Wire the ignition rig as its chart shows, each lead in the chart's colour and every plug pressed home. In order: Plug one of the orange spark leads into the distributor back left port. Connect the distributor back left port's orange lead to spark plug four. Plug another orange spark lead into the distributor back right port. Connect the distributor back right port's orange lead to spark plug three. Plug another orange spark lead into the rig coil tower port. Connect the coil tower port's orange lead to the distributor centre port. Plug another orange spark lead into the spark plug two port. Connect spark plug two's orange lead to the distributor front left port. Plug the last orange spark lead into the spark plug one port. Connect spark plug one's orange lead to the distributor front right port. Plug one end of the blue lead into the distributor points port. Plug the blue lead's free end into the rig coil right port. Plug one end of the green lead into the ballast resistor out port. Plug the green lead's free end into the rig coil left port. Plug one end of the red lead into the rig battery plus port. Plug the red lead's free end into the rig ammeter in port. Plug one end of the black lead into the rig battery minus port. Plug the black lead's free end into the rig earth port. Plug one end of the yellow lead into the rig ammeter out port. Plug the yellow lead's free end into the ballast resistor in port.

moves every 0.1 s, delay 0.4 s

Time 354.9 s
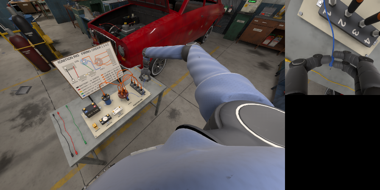C552 R508704468495600496407496537001t500486658i515510659m485511660e579576396

R511481468495529508500
R509481467495528510500
R506482464495526511500
R503482462495525513500e552501467
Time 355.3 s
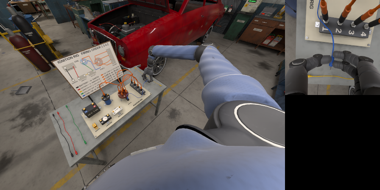C552 R514695457485599494431494572001t500486658i515510659m485511660e599575390

R498481458496523515500e553497464
R495481456497521517500
R490483454498518518500
R487484453499516519500
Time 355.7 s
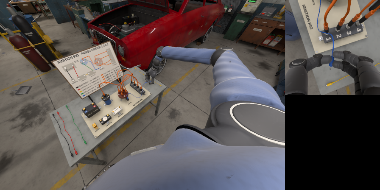C552 R517688444471596497466493594001t500486658i515510660m485511660e621576379

R481485452499513520500
R477486452500511520500
R472488451501509520500
R469489451502507521500
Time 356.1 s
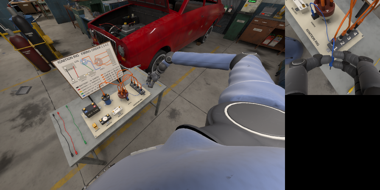C552 R514681427452588505498493600001t500486658i515510660m485511660e641575364

R466490452502506520500e512506484
R464491453503506519500e505512490
R460492453503506518500e498521495
R457493454503505517500
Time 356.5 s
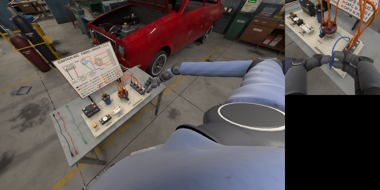C552 R505675408433573515516495598001t500486658i515510660m485511660e654575351

R453493457504505517500
R450494460504506516500
R446494465504507515500e470557505
R442494471504507514500e461563505
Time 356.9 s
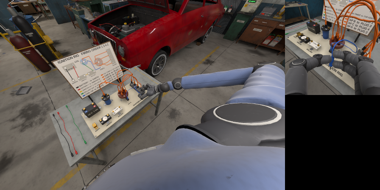C552 R490671390419554524526497596002t500486658i515510660m485511660e656580347

R438495481505506513500e453566505
R436496493505506512500e448566504
R437496508505506511500e445558505
R439497521505506510500e444549506
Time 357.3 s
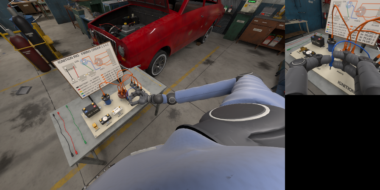C552 R469668375412534532534499594002t500486658i515510660m485511660e647599349

R443498532504505509500e446537509
R446499539504504507500e448529510
R452500544504504506500e452521511
R457501543503504505500e455516511
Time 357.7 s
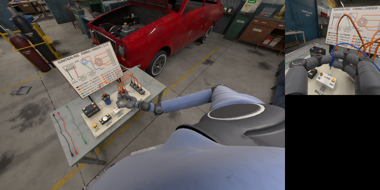C552 R444665373410517541541500591002t500486658i515510660m485511660e626625352

R466504537502503504500e463512509
R474505529502502502500
R483507521
R489508512501501501500
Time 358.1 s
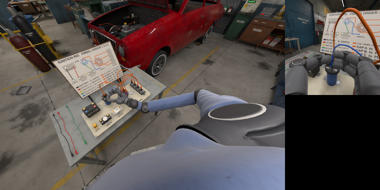C552 R423665388411505546546500589002t500486658i515510660m485511660e605638356

R495506505
hold
hold
hold
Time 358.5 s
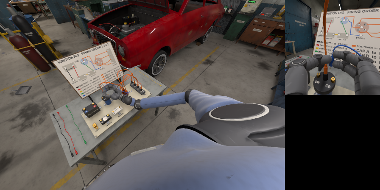C552 R412667402413500549549500587002t500486658i515510660m485511660e593642359

hold
hold
R500504500505500500500
R500509500510500500500
R500513500511500500500
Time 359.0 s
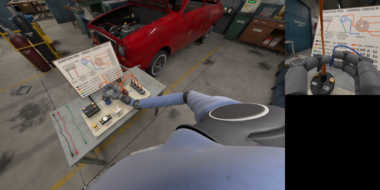C552 R410669404413499549549500587002t500486658i515510660m485511660e591643358

R500514500509500500500e493505497
R500514500e494504498
R500511499502501500500e496504498
R499506498e498503498
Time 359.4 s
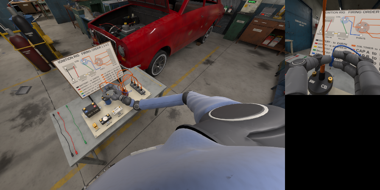C552 R410672404413495549549493587002t500486658i515510660m485511660e590644357

hold
hold
R500499499
hold
